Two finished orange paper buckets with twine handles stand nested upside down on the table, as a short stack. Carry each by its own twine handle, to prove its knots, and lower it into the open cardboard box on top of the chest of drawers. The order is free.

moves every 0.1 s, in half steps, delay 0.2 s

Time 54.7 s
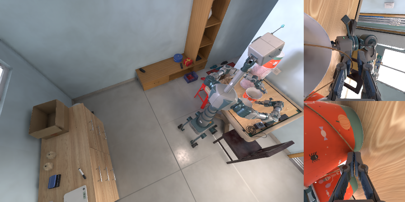C560 R811875449444564553547577456000e780822372 L810829457565548441536412467013e707805532

hold
L496496499
hold
hold
hold
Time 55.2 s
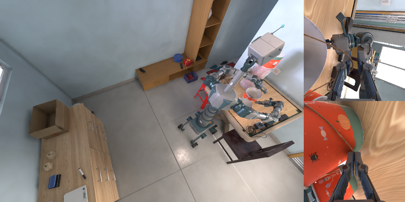C560 R811875449444564553547577456000e780822372 L810829457565547440534412468013e707805532

hold
hold
hold
hold
L494490502497502497500
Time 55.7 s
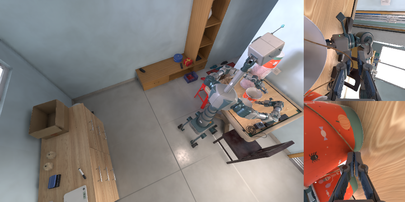C560 R811875449444564553547577456000e780822372 L810829457565547440534412468013e707805532

L491480505495502495500
L488470508492500492500
L486464508491500490500
L488468508492500492500
L491474506495500495500
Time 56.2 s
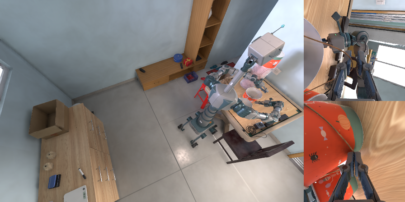C560 R811875449444564553547577456000e780822372 L809824458567541438529409472013e704806535

L494486502497502497500
hold
hold
hold
hold
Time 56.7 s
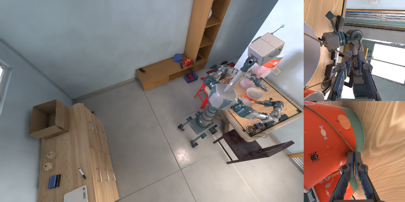C560 R811875449444564553547577456000e780822372 L808821459567537436527407474013e703807536

hold
L496496499500500500496
hold
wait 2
L496496501
hold
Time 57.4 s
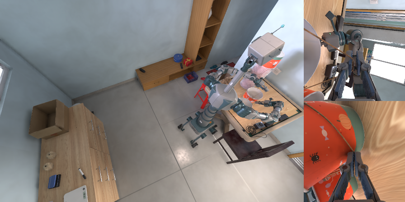C560 R811875449444564553547577456000e780822372 L808821459567537436527407474008e703807536

hold
L496496501500498500503
L496496499500500500503
L496496499500500500496
hold
hold
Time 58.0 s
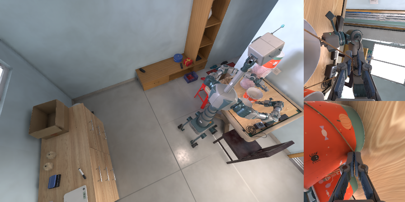C560 R811875449444564553547577456000e780822372 L808821459567537436527407474003e703807536

L496496501499500498495
hold
hold
hold
hold
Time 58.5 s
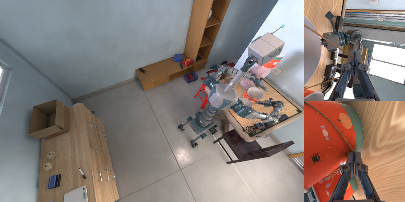C560 R811875449444564553547577456000e780822372 L808821459568537436527407475000e703807536

L490496503501500502500
L486498508503500505500
L478498518508500508500
L467498525511500511500
L461498531514500515500
L459500534515500517500e483464521
L467498530512500513500
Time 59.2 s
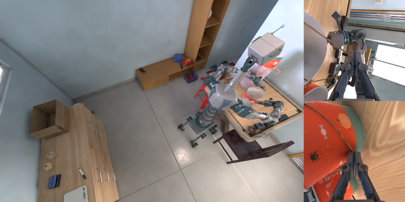C560 R811875449444564553547577456000e780822372 L802822464564548440535412468000e700802541

L475498521509500512500
L483498513
L490496503503500503500
hold
hold
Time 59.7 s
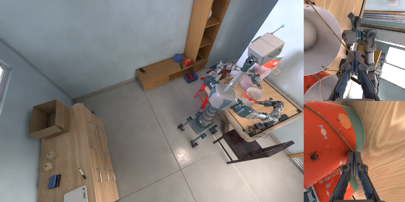C560 R811875449444564553547577456000e780822372 L797822469560557444542418462000e697796544

hold
R497486497500502500500
R498474492500504500500
R501462487499508498500
R504454484499510498500
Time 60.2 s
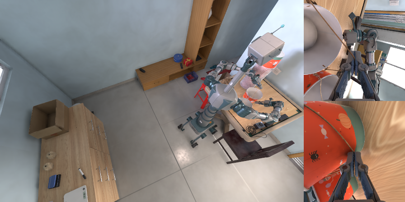C560 R811872448445564553546577455000e780821370 L797822469560557444542418461000e697796544

R504448484500510500500
R501450487500508500500
R499452488500506500500
R497454490500506500500
R497462495
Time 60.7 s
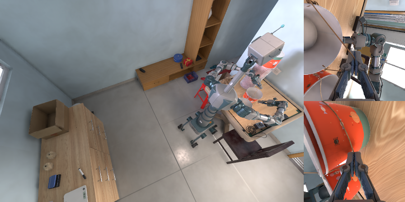C560 R812861444450565557543576451000e780816360 L797822469560557444542418461000e697796544

R495472497500502500500
R496484499
hold
hold
hold
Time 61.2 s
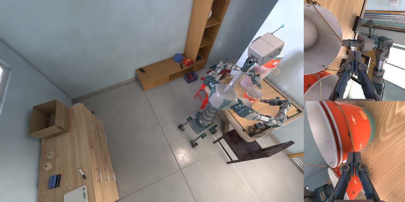C560 R812855443451565558542576451000e779814358 L797822469560557444542418461000e697796544

R496496499
L498496501
R496496499500502500500 L505496497
L510494491501500498500
R498498501 L508486492
L503476497
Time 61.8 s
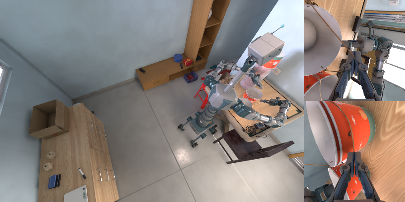C560 R812855443451565559541576450000e779814357 L799822468560557444541418461000e698796543

R496496501 L498474499
L496478499
L496486499
hold
L498496501
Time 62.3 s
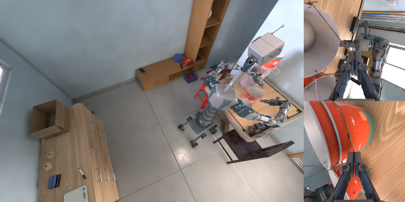C560 R812855443451565559541576450000e779814357 L799817467560557444541418461000e699794542

hold
hold
hold
hold
hold
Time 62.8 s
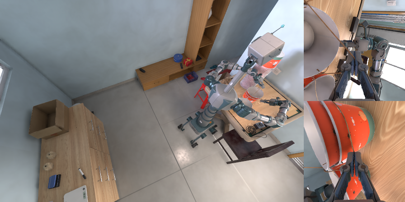C560 R812855443451565559541576450000e779814357 L800817467560557444541418461000e699794542

hold
L496498501501506502500
L496498499503514503500
L494498500505522503500
L494496500505528505500
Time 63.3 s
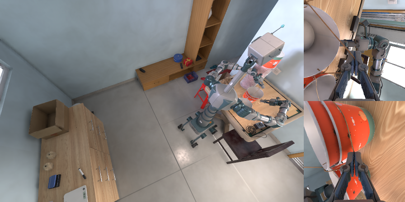C560 R812855443451565559541576450000e779814357 L799817467555559441540419457000e700795541

L494498500505530505500
L493498498505530505500
L494498500505524505500
L496496499505518503500
L496496499502510501500
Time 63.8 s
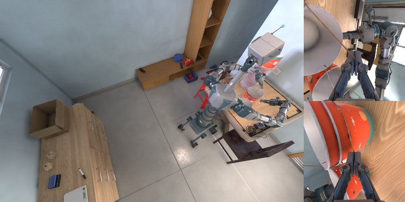C560 R812855443451565559541576450000e779814357 L798818467538563432531423445000e705797536

hold
hold
L496498501502502499500
L496500501504508501500
L496502501509512502500
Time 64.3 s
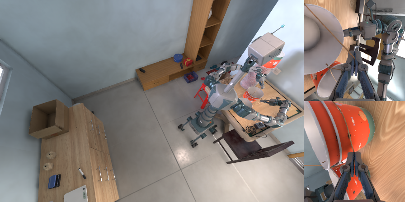C560 R812855443451565559541576450000e779814357 L798818467533565431528424442000e706797534

L496502501511514503500
L494504502511516503500
L494506502511518503500
L494506502511518503500
L494504502511516503500
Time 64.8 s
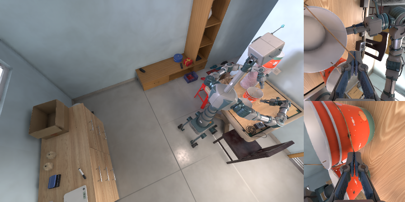C560 R812855443451565559541576450000e779814357 L798819467522571434522430432000e710794529

L494502502509512504500
L494500502507510502500
L496498501
hold
L496496501502500499500
